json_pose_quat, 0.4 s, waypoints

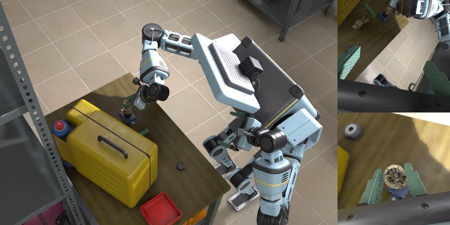R 527 -350 128, 46 -56 -69, -77 -64 0, 36. L 342 116 376, 20 -81 -55, -77 -47 42, 110. Base. Camera 1002 672 1630, -33 -48 -82, -85 53 4
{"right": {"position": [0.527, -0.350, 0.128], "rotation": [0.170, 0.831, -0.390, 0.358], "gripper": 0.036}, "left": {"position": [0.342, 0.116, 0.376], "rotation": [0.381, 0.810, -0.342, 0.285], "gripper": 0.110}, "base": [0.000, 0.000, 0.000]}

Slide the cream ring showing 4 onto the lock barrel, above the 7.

{"right": {"position": [0.528, -0.353, 0.126], "gripper": 0.030}}
